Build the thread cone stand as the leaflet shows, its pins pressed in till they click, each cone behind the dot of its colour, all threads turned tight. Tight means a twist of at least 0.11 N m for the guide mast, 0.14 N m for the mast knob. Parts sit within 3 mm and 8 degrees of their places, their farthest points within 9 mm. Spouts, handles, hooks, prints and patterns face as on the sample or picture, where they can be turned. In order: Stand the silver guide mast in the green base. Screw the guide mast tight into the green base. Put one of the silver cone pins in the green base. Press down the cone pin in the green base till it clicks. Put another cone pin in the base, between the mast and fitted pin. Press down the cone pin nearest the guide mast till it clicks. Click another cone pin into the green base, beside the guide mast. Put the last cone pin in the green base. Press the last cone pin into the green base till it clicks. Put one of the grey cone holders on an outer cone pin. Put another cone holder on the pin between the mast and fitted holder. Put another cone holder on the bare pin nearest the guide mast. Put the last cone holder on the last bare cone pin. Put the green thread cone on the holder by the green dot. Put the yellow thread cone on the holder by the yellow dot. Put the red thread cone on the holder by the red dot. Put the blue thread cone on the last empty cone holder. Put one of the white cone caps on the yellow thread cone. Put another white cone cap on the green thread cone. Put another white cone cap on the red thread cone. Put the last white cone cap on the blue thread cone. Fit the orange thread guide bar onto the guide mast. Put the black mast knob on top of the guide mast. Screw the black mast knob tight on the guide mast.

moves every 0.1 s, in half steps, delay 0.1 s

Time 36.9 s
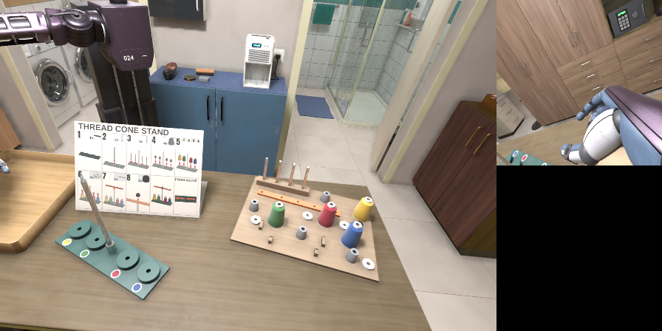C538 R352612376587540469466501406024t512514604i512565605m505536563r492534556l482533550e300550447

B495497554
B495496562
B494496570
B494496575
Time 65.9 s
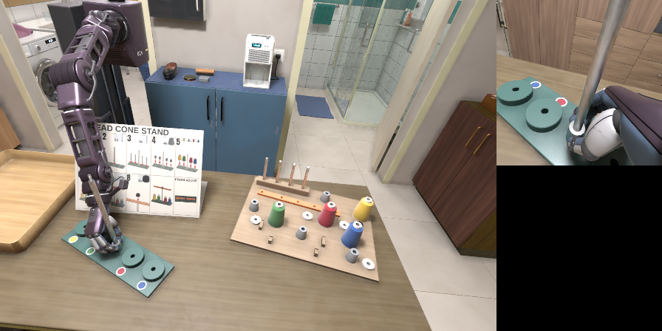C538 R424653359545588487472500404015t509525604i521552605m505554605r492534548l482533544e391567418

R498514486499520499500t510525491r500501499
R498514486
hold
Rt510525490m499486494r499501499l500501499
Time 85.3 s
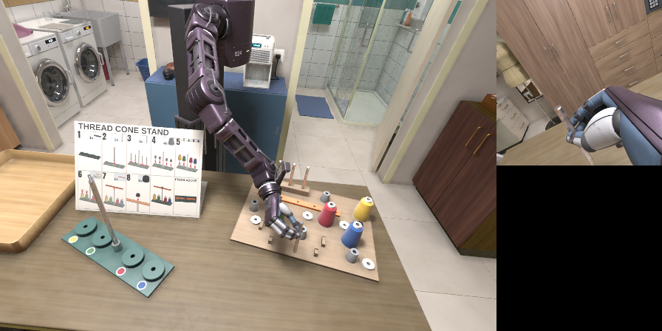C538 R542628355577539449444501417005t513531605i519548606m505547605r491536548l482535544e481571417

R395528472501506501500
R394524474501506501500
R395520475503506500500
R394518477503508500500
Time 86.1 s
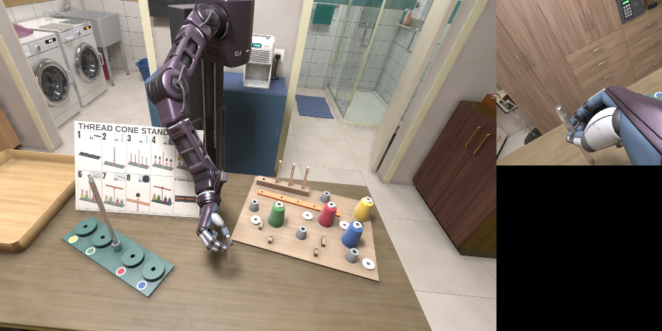C538 R497634348571541442436502423005t513531605i519548606m505547605r491536548l482535544e456567415

R391506482501508501500
R389504483503508500500
R390502485503508500500
R390500485501508501500
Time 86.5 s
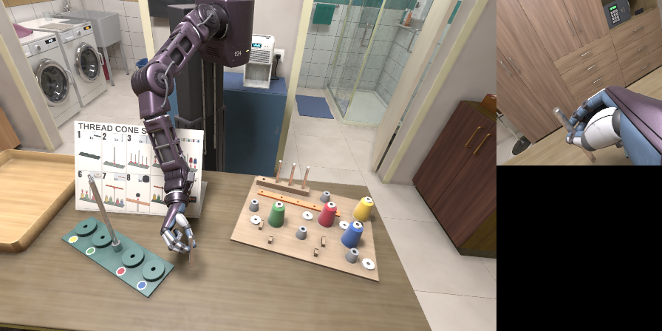C538 R474633345567542439432503427005t512530606i521547605m506547605r491536548l482535544e446564417

R397500487501510501500
R417504488501510501500
R440508489501508501500
R466510492
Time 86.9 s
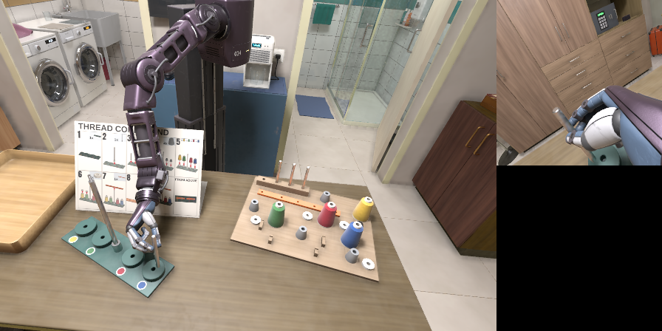C538 R455632344563543435428502431005t512530606i521547605m506547605r491536548l482535544e440561418

R489508494500502500500
hold
hold
R500510494
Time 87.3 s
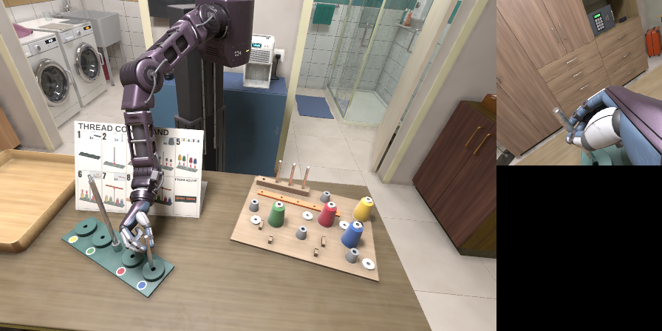C538 R452633344562543434427502432005t512530606i521547605m506547605r491536548l482535544e439561419

R502514493
R503516495
R503516495
R503518495
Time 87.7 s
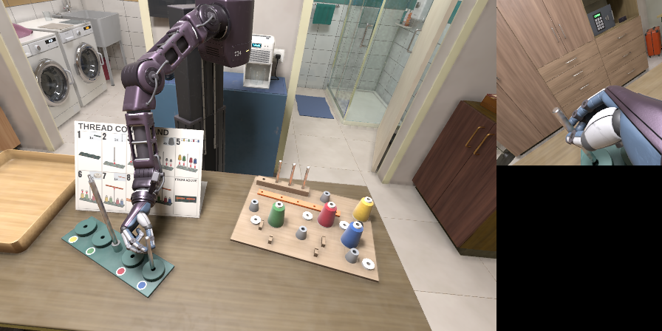C538 R453634344562543434427502432005t512530606i521547605m506547605r491536548l482535544e440562419

R500518494
R499518493t502511497i499496499m499496498
R499516493
R496516493
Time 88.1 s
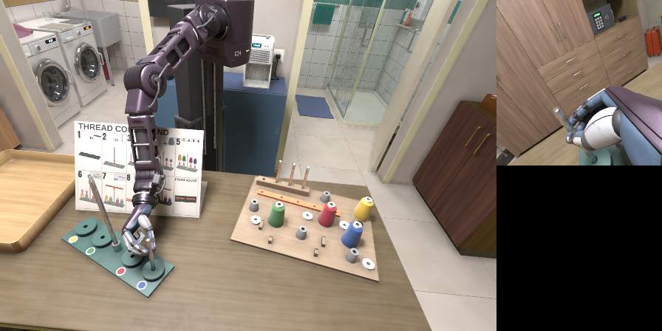C538 R453636344562543434427502432005t513530606i521548606m505547605r491536548l482535544e441564419

R495516491
R495514491
hold
hold
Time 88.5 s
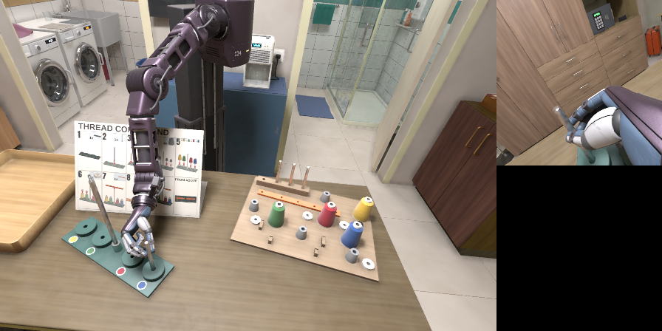C538 R452637344562543434427502432004t513531605i521548606m505547605r491536548l482535544e442566419

hold
R499508493
Rt501507498m500497499
Rt500503499i500499499m500499499
Rt500499500i500501500m500501500
Rt500497500i500504500m500503500
Rt500495500i500505500m500505500
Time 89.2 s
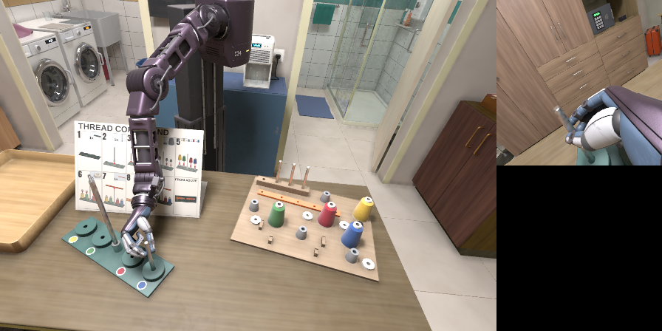C538 R452637344562543434427502432007t513529606i521549606m505548605r491536548l482535544e442566419

Rt500495499m500506500r500500502l500500501
Rt500497499i499502499m500503500r500500503l501498503
Rt500500499r500499503
R499504493t500496500i499504500m500504501r500498504l500499502
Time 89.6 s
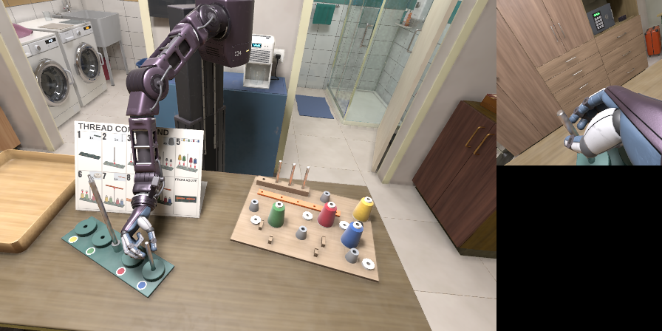C538 R452637344562543434427502432016t513525605i520553605m505553605r491535550l482534546e442566419

R499480493t500493500i500507500m500507500l500500501
R500454494m500507500r500499503l500500501
R499438496l500500501
R500438497r500500502l500500501
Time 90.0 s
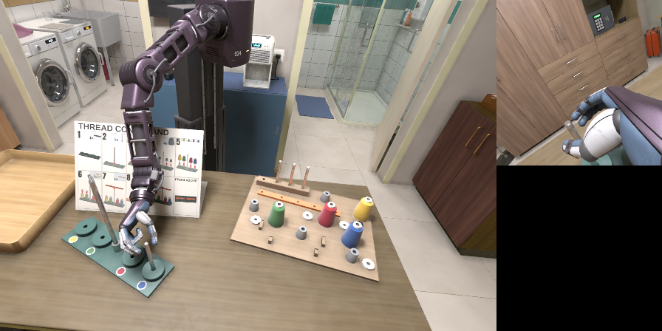C538 R452631344562543434427502432028t513519605i520560605m505560605r491533554l482533547e439561419

R504452496l500500501
R513472499l501500501
R524492503l501500501
R529502506l501500501
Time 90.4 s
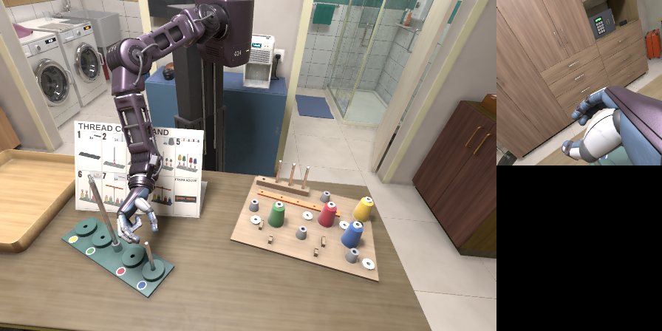C538 R454621345562543434427502432030t513518605i520560605m505561605r491533555l482533549e433550419

R521508503l500500501
Rl500500501
hold
R499506496
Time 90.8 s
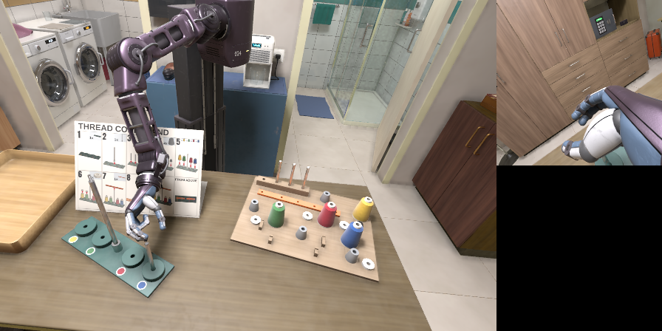C538 R457621346562543434427502432030t513518605i520560605m505561605r491533555l482533550e433550419

hold
hold
R500508494
R499512493
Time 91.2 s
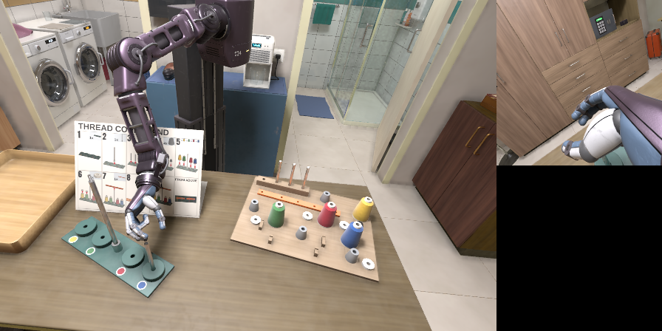C538 R457621346562543434427502432030t513518605i520560605m505561605r491533555l482533550e433550419

R498516494
R499518496
R500518494
R500518494
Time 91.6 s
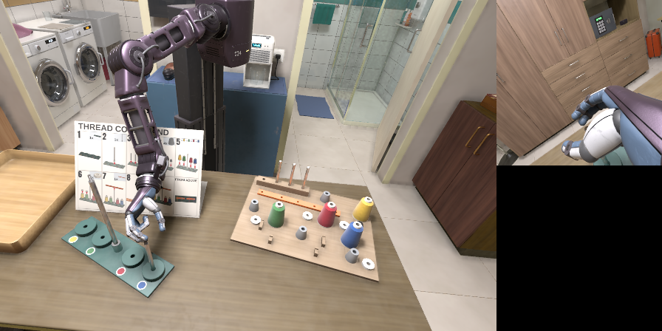C538 R457623347562543434427503432030t513518605i520560605m505561605r491533555l482533550e434551419

R500518494
R500518494
R500518494
R500518494
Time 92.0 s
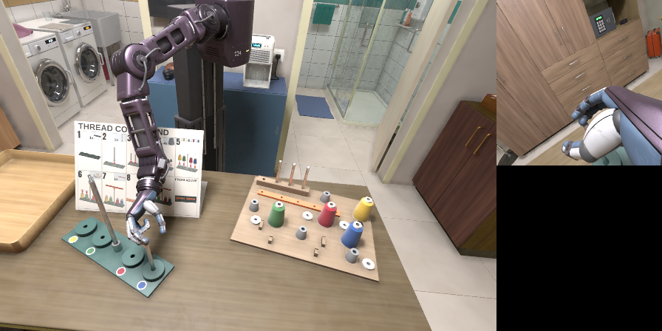C538 R457625346562543434427502432030t513518605i520560605m506561605r491533555l482533550e435553418

R500520494
R500524494
R500526494
R500528494m498501501
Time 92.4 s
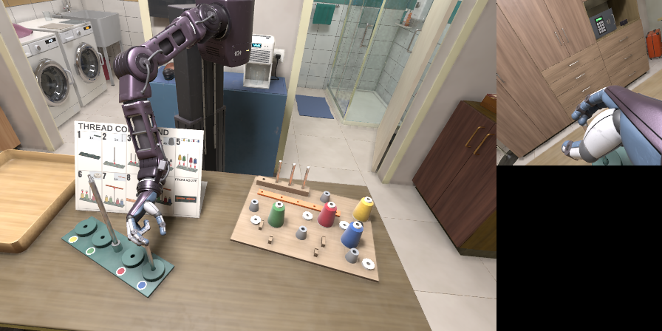C538 R457626346562542434427501432030t513518605i520560605m507560604r491533555l482533550e436555418

R500532494
R500534494
R502538496m497502502e497492500
R499510487501500499500m496502502e481478503
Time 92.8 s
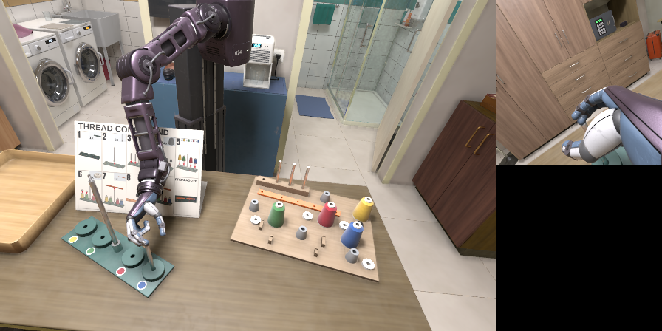C538 R457627346562541433426500432029t513518605i520560605m508560604r491533555l482533550e437557418

hold
Rm495502502
Rm496505502
Rm496507503
